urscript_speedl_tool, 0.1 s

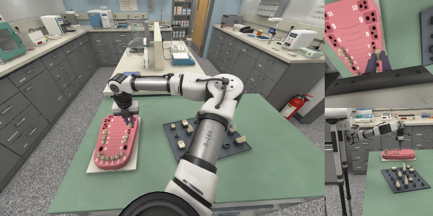R -164 472 414, 1 100 0, 99 -1 10, 15. Base. Head -3 42. Camera 608, 0 67 74, 100 0 0

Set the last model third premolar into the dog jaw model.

speedl(in_tool([0.010, -0.043, 0.080, -0.06, -0.07, 0.02]), a=5)
rq_move(255)
set_base([0.000, 0.000, 0.00])
set_head([0.00, 0.00])
